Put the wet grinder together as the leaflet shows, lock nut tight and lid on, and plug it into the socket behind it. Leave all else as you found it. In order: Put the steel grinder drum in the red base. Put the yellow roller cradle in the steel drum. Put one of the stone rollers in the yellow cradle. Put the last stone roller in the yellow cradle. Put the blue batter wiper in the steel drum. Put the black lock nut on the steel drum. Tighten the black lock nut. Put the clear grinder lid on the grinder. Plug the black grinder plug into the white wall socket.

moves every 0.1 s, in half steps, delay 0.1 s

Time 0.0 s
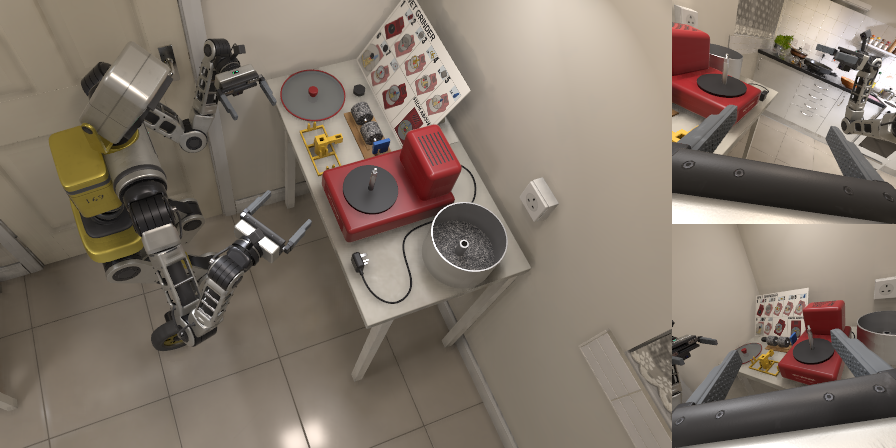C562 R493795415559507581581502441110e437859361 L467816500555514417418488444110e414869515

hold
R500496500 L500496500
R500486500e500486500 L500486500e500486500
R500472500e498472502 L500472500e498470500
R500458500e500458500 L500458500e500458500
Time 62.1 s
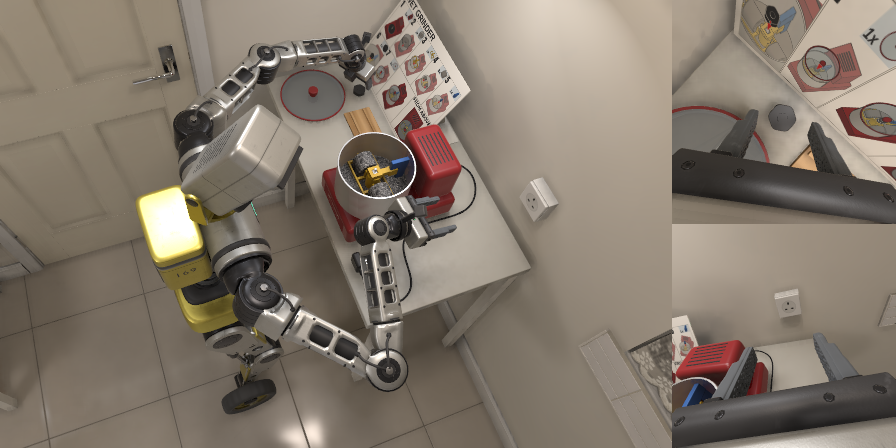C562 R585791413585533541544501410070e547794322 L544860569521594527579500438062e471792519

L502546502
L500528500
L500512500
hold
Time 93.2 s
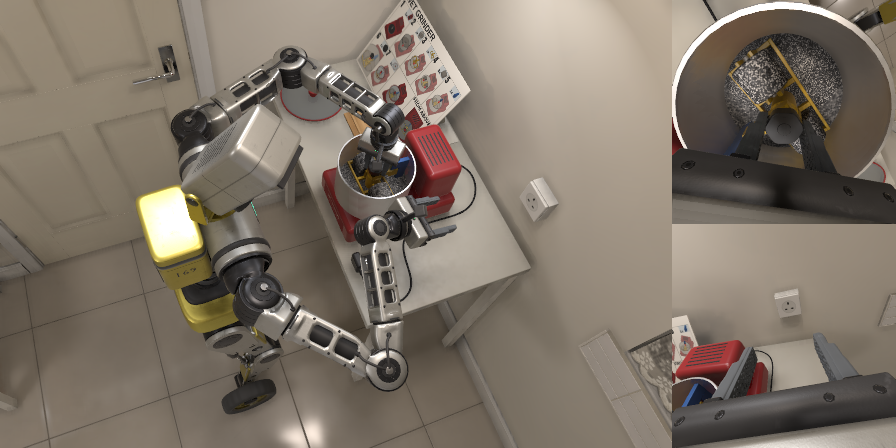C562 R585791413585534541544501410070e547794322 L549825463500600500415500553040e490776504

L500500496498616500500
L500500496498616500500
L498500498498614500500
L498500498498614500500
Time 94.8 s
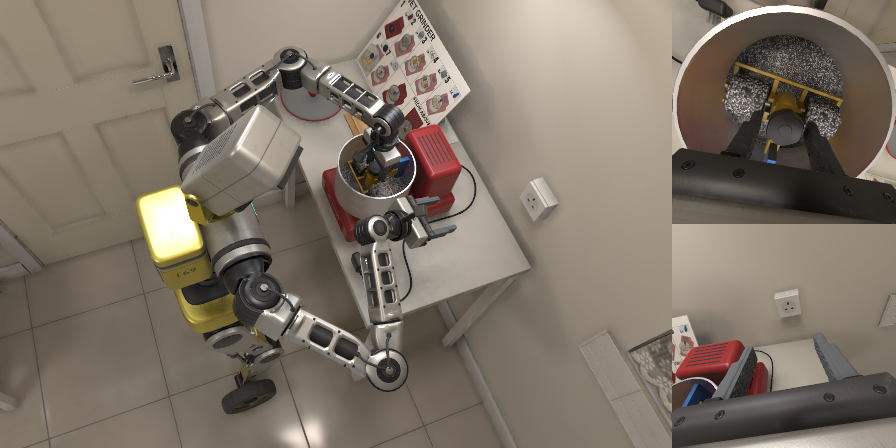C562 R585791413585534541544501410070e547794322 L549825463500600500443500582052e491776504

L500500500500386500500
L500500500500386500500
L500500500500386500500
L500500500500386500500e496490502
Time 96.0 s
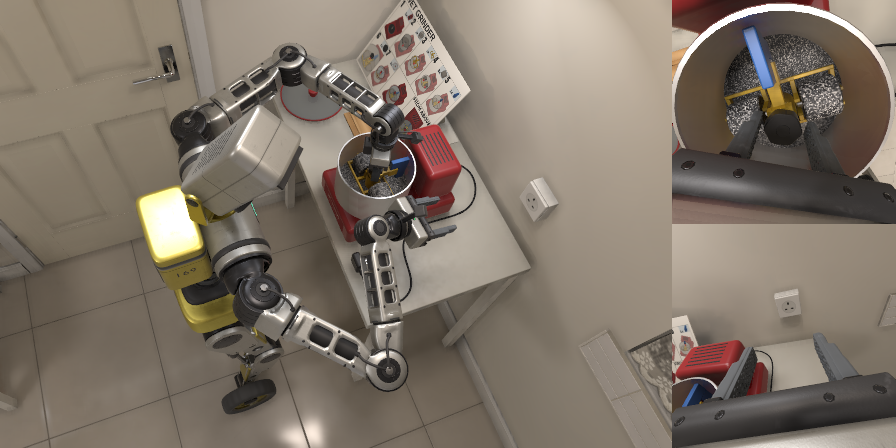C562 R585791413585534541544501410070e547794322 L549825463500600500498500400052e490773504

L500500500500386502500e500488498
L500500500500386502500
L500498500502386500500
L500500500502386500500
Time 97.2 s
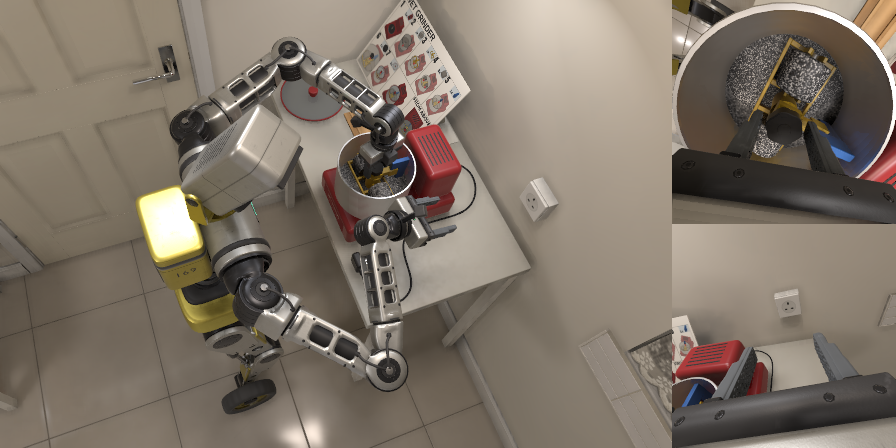C562 R585791413585534541544501410070e547794322 L549825463500600500577500564052e490768503

L500500500500500500460
L500500500500500500460
L500500500500500500460
L500500500500500500490
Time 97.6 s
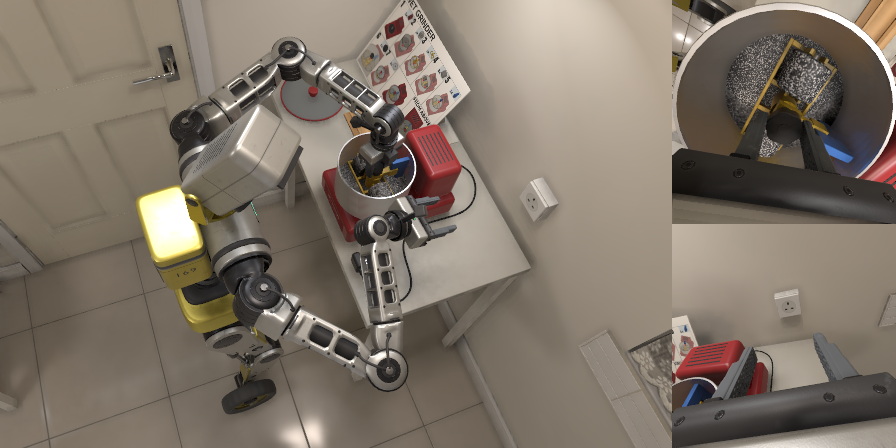C562 R585791413585534541544501410070e547794322 L549825463500600500577500564040e490768503

L500500500500500500490
L500500500500500500490
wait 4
L500500500500548500500
L500500500500594500500
L500500500500612500500
L500500500500614500500
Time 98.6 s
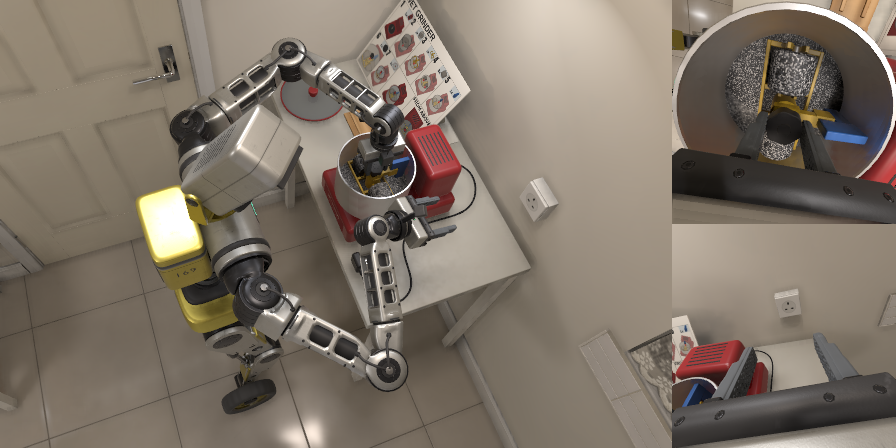C562 R585791413585534541544501410070e547794322 L549825463500600500593500536040e490769504

L500500500500614500500
L500500500500614500500
L502500500500614500500
L502500500500616500500
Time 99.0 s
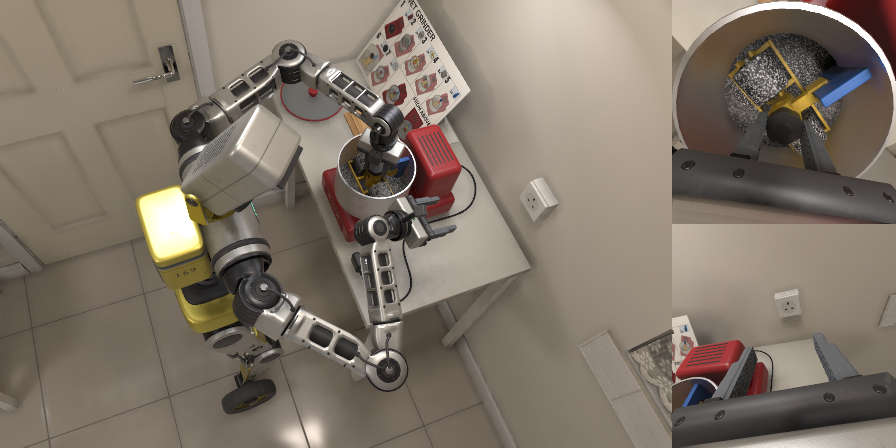C562 R585791413585534541544501410070e547794322 L549825463500600500584500446040e490771504

L502500500500616500500
L502500500500614500500
L502500500500614500500
L502500500500614500500
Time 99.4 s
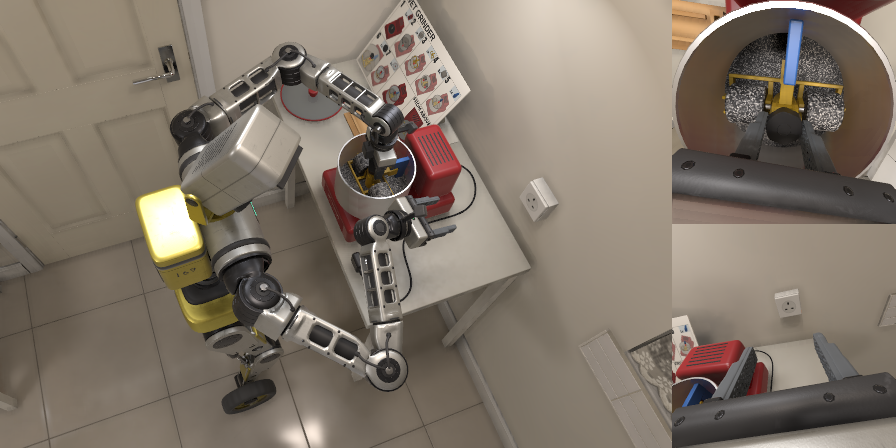C562 R585791413585533541544501410070e547794322 L549825463500600500517500401040e490773504

L502500498500616500500
L502500498500616500500e502500498
L502500498500616500500
L502500498500616500500
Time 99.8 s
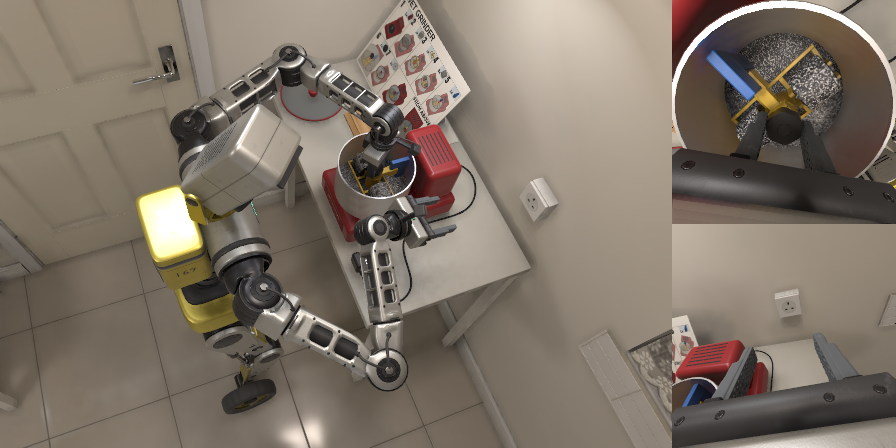C562 R585791414585534541544501410070e547794322 L549825463500600500447500415040e490774504

L502500498500618500500
L500500500500490500500
L500500502500444500490
L500500502500466500490
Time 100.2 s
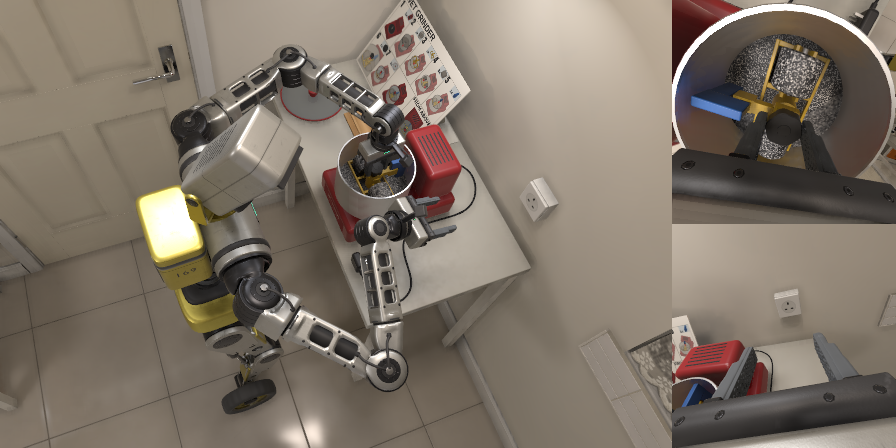C562 R585791413585534541544501410070e547794322 L549825463499600500418499443041e490775504

L500500500500496500490
hold
hold
L500500500500508500500
L500500500500522500500
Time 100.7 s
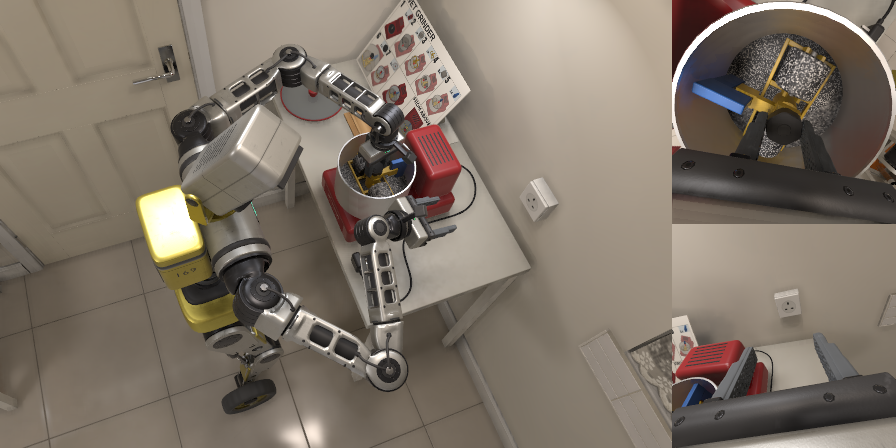C562 R585791413585534541544501410070e547794322 L549825463500600500420499440040e490775505

L500500500500532500500
L500500500500536500500
L500500500500534500500
L500500500500530500500
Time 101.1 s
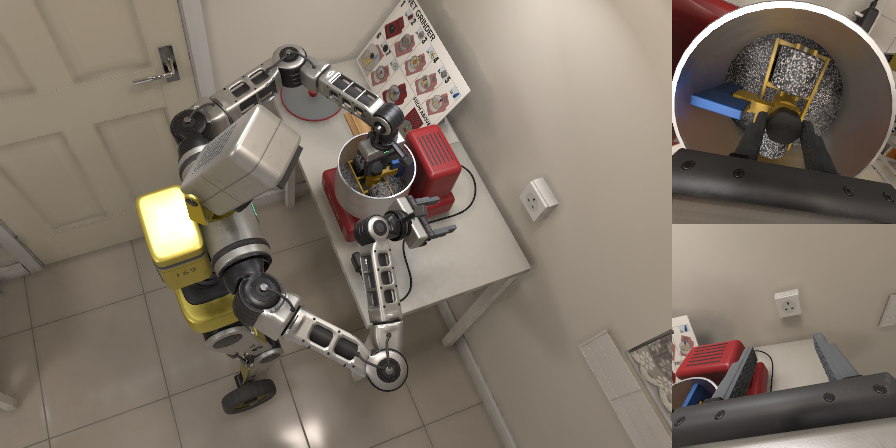C562 R585791413585534541544501410070e547794322 L549825463500600500411499455041e490775505

L500500500500522500500
L500500500500514500515
hold
hold
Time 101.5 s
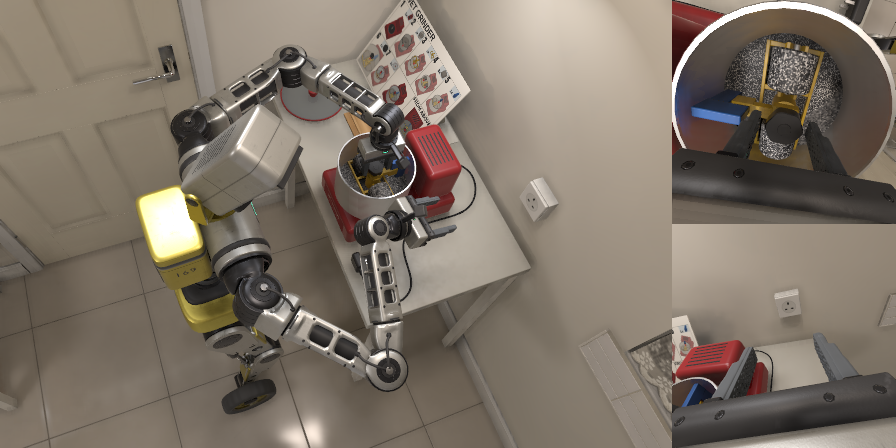C562 R585791413585534541544501410070e547794322 L549825463500600500406500465056e490775504

hold
L500500500500502500500
hold
hold
L500466500502492498500
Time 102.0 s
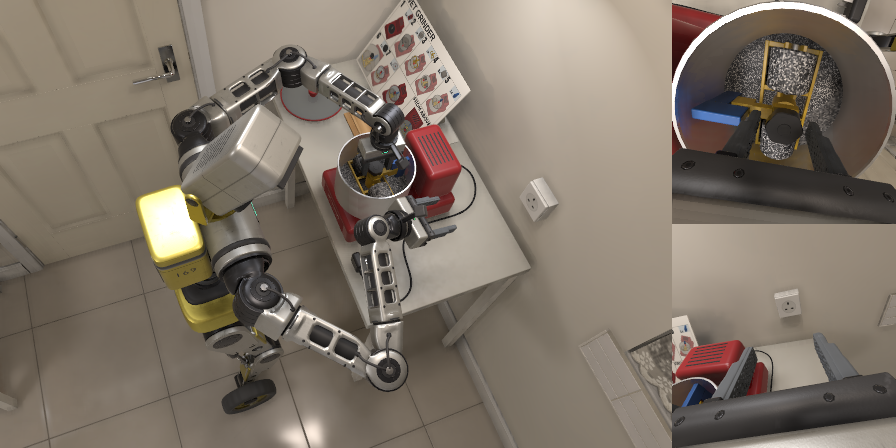C562 R585791413585534541544501410070e547794322 L549825463500600500406500467056e490775504

L500434504504480498500
L494420516506464494500
L484432538510450492503
L470460572510442490500
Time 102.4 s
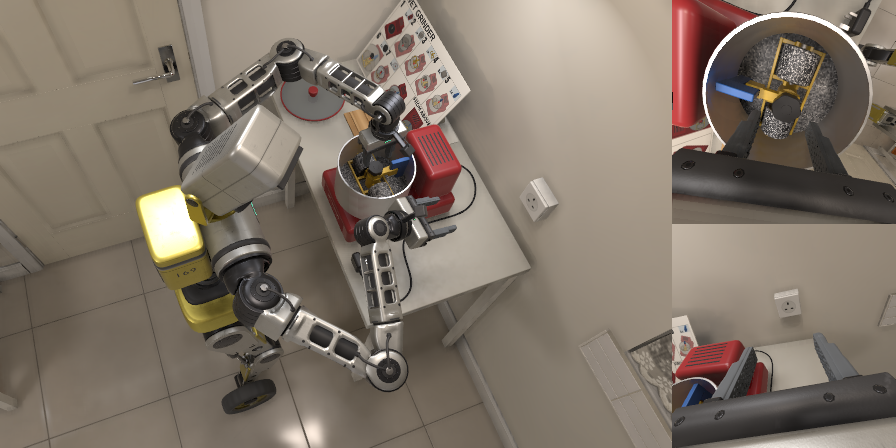C562 R585791413585534541544501410070e547794322 L548813466502600504414504450056e489769504

L458488602510440488500
L450504618508442486500
L448506618508444486500e408502562
L448508618506442484500
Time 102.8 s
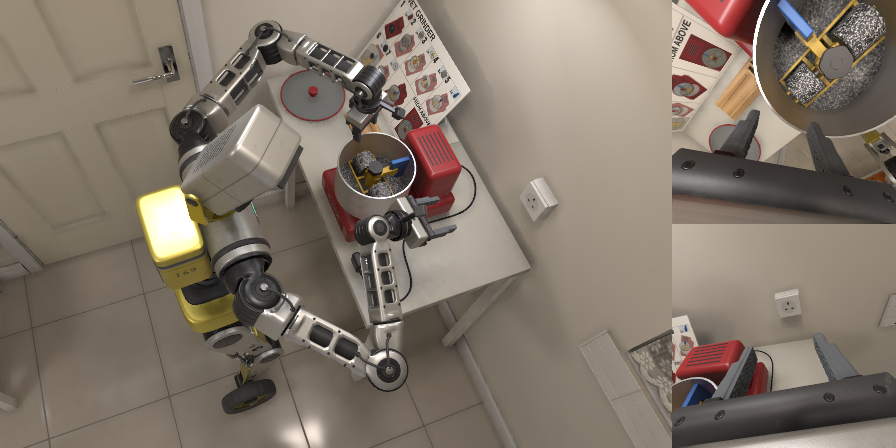C562 R585791414585534541544501410070e547794322 L539810487508599513444515419059e476767515

L450506618506442484504
L448508618506444484500
L448508618504444482500
L450510616504444480500
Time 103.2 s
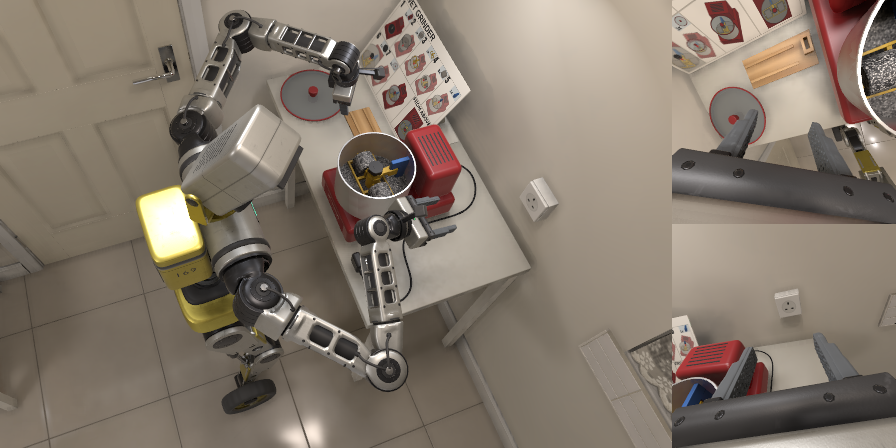C562 R585791413585534541544501410070e547794322 L528812512513597521484523404063e456769525

L452514614504444478500
L454530606502446476500
L458546598502446476503
L462564588500446476500
